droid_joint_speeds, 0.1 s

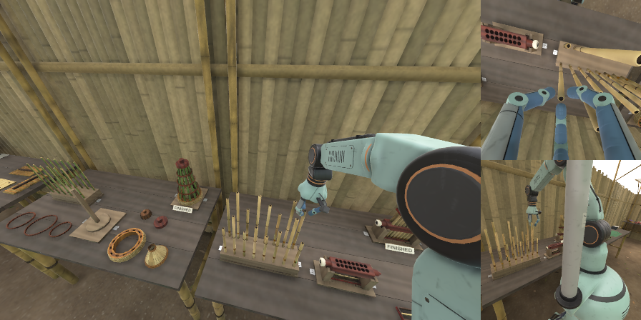R joints -6 23 93 -1 59 -65, 507 54 343, 0 0 -100, 31 95 0, 23, tips 0 -19 147, 17 10 146, -17 10 146. Torso joints 303. Base. Head 11 34. Camera 57 227 854, 82 16 -56, 19 -98 0

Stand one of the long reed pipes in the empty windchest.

[0.00, 0.00, 0.03, 0.00, -0.02, 0.00, 0.90, 0.000, 0.012, 0.000, -0.010, -0.005, 0.000, 0.010, -0.005, 0.000, 0.000, 0.000, 0.000, 0.00, 0.00, 0.00]
